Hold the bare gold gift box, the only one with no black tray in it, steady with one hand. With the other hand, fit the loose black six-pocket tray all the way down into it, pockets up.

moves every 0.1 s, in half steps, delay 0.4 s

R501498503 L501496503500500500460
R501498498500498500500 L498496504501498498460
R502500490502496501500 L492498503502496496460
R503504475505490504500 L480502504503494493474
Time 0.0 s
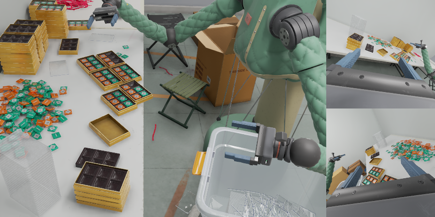C538 R432669620485516402404523518110e520735734 L556675445405507530528477593110e688742494

R503508460507484508500 L468506508506490487500
R503512444511478509500 L454508510509484480500
R504516432515474511500 L444510512511480476500
R506518424517470512500 L439512514510478472500
R506518419516468514500e451462428 L436514515511478470500
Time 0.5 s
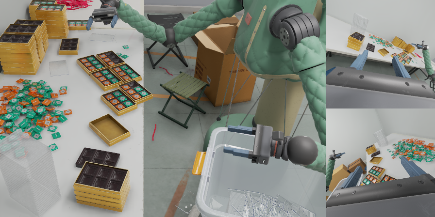C538 R432670616490518402403521514110e519734732 L553676445404510527524474593069e689741493

R505520421516468514500e453460424 L436514515512478473500
R505518421517470512500e456456423 L437514513512478473500
R504518423518470513500 L439512514512478473500
R505518421518470514500 L438510516511478470500
R502520422516470514500 L440514517513478471500
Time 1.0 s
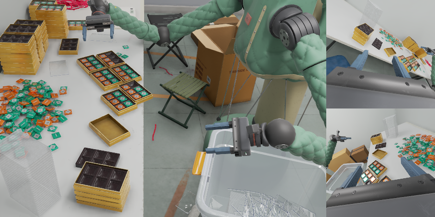C538 R433675597512531406401511491110e508726720 L537680448406530513500462592069e692727481

R502520422516470514500 L440512517513478471500
R502518422518468514500 L440512517512478473500
R503518425518470513500 L440510517512478473500
R505516436515474511500 L450508515511480476500
R504512458509484509500e490466434 L469504510506486483500
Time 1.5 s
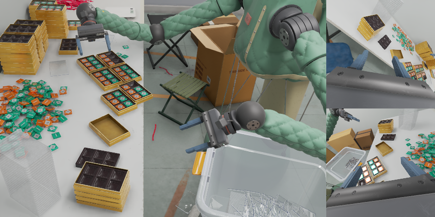C538 R433681576532547417406503465110e498714702 L521685451415553500472455585069e685706465

R502508470506488505500 L478502510506490487500
R504506471505490504500 L481502507505492489500
R504508471505492504500 L482502505505492489500e449494490
R504512467505492504500 L481504509505490489500e436542500
R505514465505492504500 L475504511506490487500
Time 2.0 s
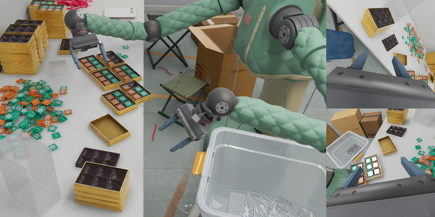C538 R434686560544559432416500446110e491700683 L508688454428569492450456575069e672678450

R508516462505492504500 L471504511507490485500
R508518462505492504500 L471504511507490485500
R510524454505492504500 L466504513507486484500
R515532441503492503500 L457506513509484480500
R520544430503494503500 L449510516511480476500
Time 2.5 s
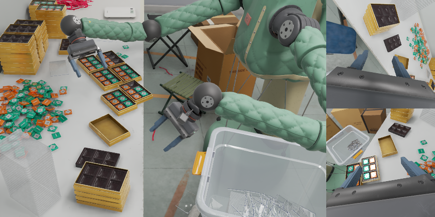C538 R435690551547564439421500439110e490695673 L502690455437577490439459568069e661675448

R524552423 L443512518510478474500
R526552424 L443510520510478472500
R523548434 L442508522513478471500
R518536449 L443508520512478473500
R515522467 L443510520512478473500e382496533
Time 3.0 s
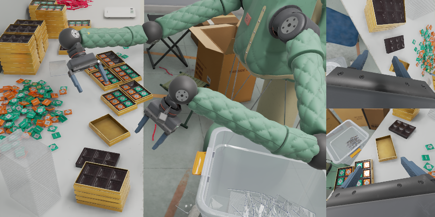C538 R438699536549567444425500434110e492692661 L491693458453587489424466555069e637689451

R510512483 L442510522510478472500e392472526
R505502494 L444508521510478472500e401454521
L444514523511480474500e407450522
L445526519509484480500e420454521
L444542517507488485500e428460523
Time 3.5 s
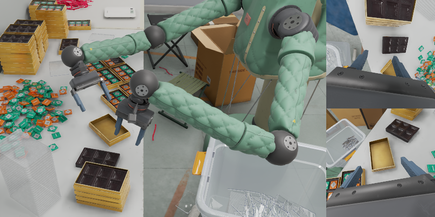C538 R442709522549567444425500434110e496692649 L475697463478597493408482536069e605693458

L444556517504490491500e432482529
L447564516502494495500e438506536
L456566515501498498500
L467552509
L480536506
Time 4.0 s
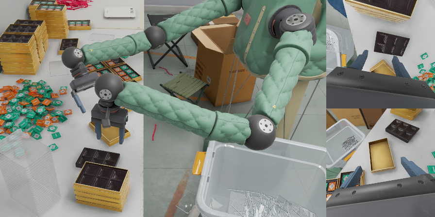C538 R442710521549567444425500434110e497692648 L460705467498600499402499521069e586680462

L489518506
L496506505
hold
hold
hold
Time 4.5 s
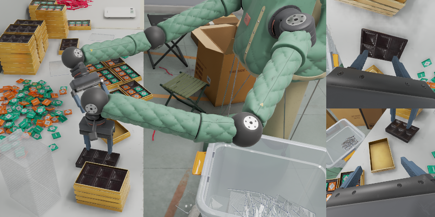C538 R442710521549567444425500434110e496692648 L451719469500600500402500519069e576683468

hold
hold
R504494502 L504492502
R505492502
L503492503
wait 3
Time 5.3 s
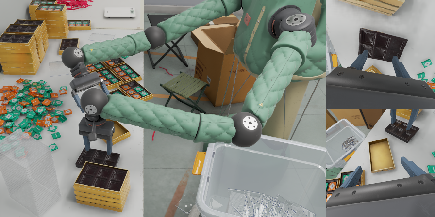C538 R442710521549567444425500434110e496692648 L450719470500600500402500519069e576683469

R504504502 L501506503
R505512498 L503516503
R510526493 L503524503
R513532491 L503524503
R512534492 L501520503
R509526495498500499500 L501514503
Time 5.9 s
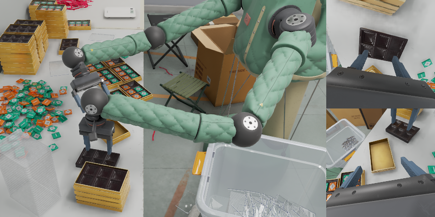C538 R443710521549567444425500434110e496692649 L450720470500600500402500519069e576683468

R507520499 L501506503
R504516502e512500473 L503500503500500500497
R501512503
R504512502
R504510502 L502496501500500500497
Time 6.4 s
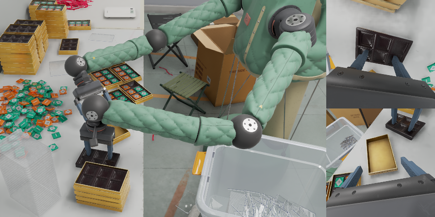C538 R445719519549567444425500434110e498696647 L451726470500600500402500519069e577686469

R502508501
R501504503 L501496503500500500497
hold
L501496503500500500497
R501494503500500500497
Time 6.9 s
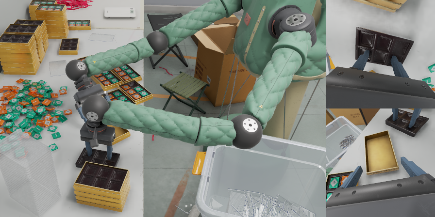C538 R445723519549567444425500434110e500698646 L451727470500600500402500519063e577686469

L501496503500500500497
hold
R504496502500500500497 L502496501500500500497
L502496501
R504496502500500500497
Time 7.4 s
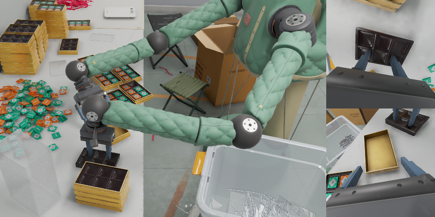C538 R445723519549567444425500434110e500698646 L451727470500600500402500519054e577686469

L501496503500500500496
R501496503500500500497 L501496503500500500509
hold
R501496503499500502497
hold
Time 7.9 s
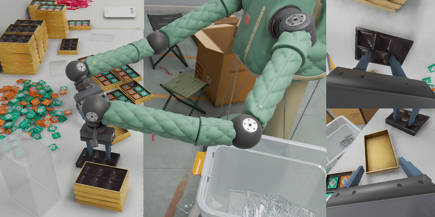C538 R445723519549567444425500434101e500698646 L451727470500600500402500519053e577686469

R503496503500500500497
hold
hold
hold
hold
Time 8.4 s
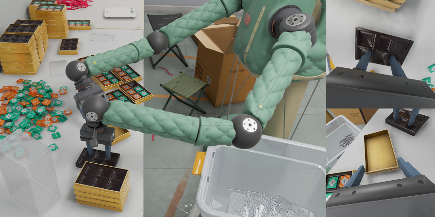C538 R445724519549567444425500434093e500698646 L451727470500600500402500519053e577686469

hold
hold
L501496503
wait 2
L501486503
L501474503
L501454503
L503442503
L505440509500506500500
L509452519500512500500
L514470533500522500500
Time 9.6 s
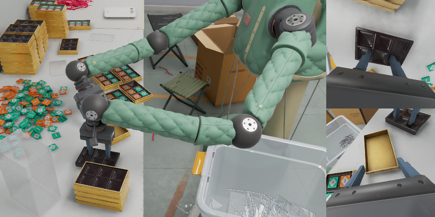C538 R445723519549567444425500434093e500698646 L451725471500600500402500519053e576685469

R502496501 L520482544500530500500
L525490553500536500500
L526492555500538500500
L526494555500540500500
L526494554500538500500
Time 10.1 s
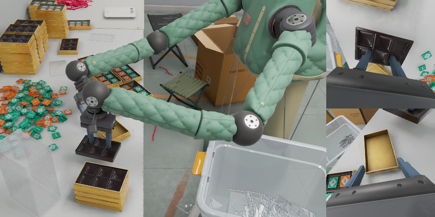C538 R445723519549567444425500434093e500698646 L452713474500600500404500527053e577681467

L527496556500538500500
L526496555501536498500
L523502552501528498500
L522508549500520500500
L523518547500510500500
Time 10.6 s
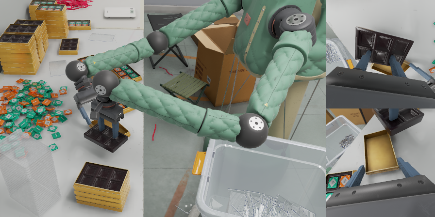C538 R445723519549567444425500434093e500698646 L458712486500600500416500555053e581682465

L522522545
L518520539500502500500
L513512525
L507504514
hold
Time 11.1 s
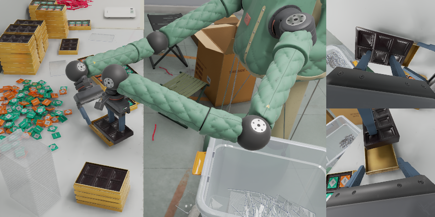C538 R445723519549567444425500434093e500698646 L464714500500600500433500574053e583684465

hold
hold
L496494500502500496500
L487492501501500492500
L477492507501500492500e458490521
